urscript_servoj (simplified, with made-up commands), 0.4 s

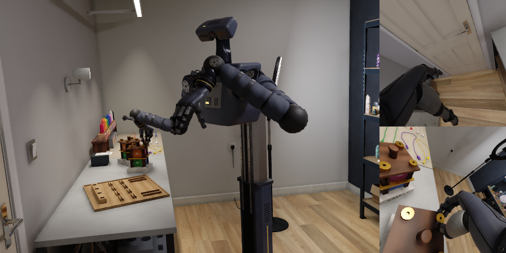R joints -8 38 61 77 -13 -104 83, 120 -770 179, 0 -1 -100, -87 -49 0, 18, tips 15 30 124, 23 63 125, 6 62 125, -10 42 56, -22 41 51. L joints 40 64 -13 129 64 -100 40, 457 319 435, 0 0 -100, -100 0 0, 96, tips 15 12 123, 21 -106 124, 4 -106 125, -13 -107 122, -28 -104 102. Torso joints 910. Base. Camera 1070 1307 625, -52 -84 -16, -84 54 -6
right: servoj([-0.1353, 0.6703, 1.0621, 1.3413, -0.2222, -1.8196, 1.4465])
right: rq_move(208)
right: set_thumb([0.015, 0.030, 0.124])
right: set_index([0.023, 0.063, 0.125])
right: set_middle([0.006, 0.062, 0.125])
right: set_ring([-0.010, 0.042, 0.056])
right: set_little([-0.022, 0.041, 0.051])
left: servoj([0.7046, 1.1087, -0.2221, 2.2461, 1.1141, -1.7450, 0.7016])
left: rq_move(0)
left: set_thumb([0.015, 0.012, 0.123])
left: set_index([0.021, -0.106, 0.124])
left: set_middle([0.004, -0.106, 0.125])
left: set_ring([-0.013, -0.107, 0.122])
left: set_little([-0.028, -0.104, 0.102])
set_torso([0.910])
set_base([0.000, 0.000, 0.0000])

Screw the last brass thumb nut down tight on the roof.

right: servoj([0.0882, 0.7863, 1.0428, 1.0286, -0.3635, -1.9822, 1.7944])
right: rq_move(248)
right: set_thumb([0.016, 0.040, 0.122])
right: set_index([0.022, 0.058, 0.124])
right: set_middle([0.006, 0.057, 0.124])
right: set_ring([-0.010, 0.043, 0.055])
right: set_little([-0.021, 0.042, 0.051])
left: servoj([0.6981, 1.1129, -0.2167, 2.2474, 1.1165, -1.7413, 0.7009])
set_base([0.000, 0.000, 0.0001])
